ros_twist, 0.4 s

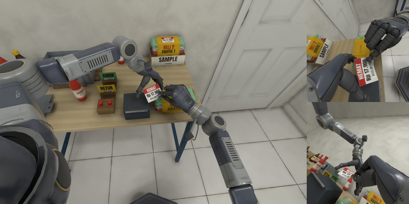R 514 121 156, 36 85 -38, 9 37 92, 0, tips 15 40 124, 17 51 125, 6 44 67, -10 42 60, -21 40 54. L 536 181 122, -29 -1 -96, -79 56 23, 96, tips 15 19 119, 21 -113 121, 4 -113 122, -12 -114 118, -28 -111 98. Base. Head 18 51. Camera 106 25 618, 60 19 -78, 31 -95 0

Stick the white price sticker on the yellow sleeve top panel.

right_twist: {linear: {x: 0.143, y: -0.138, z: -0.007}, angular: {x: -0.02, y: -0.23, z: -0.03}}
right_gripper: {position: 0.000}
right_thumb: {thumb_x: 0.000, thumb_y: 0.000, thumb_z: 0.000}
right_index: {index_x: 0.000, index_y: 0.000, index_z: 0.000}
right_middle: {middle_x: 0.000, middle_y: 0.000, middle_z: 0.000}
right_ring: {ring_x: 0.000, ring_y: 0.000, ring_z: 0.000}
right_little: {little_x: 0.000, little_y: 0.000, little_z: 0.000}
left_twist: {linear: {x: -0.025, y: -0.011, z: 0.031}, angular: {x: 0.04, y: -0.15, z: -0.39}}
left_gripper: {position: 0.096}
left_thumb: {thumb_x: 0.000, thumb_y: 0.000, thumb_z: 0.000}
left_index: {index_x: 0.000, index_y: 0.000, index_z: 0.000}
left_middle: {middle_x: 0.000, middle_y: 0.000, middle_z: 0.000}
left_ring: {ring_x: 0.000, ring_y: 0.000, ring_z: 0.000}
left_little: {little_x: 0.000, little_y: 0.000, little_z: 0.000}
cmd_vel: {linear: {x: 0.000, y: 0.000}, angular: {z: 0.000}}
head: {pan: 0.00, tilt: 0.00}
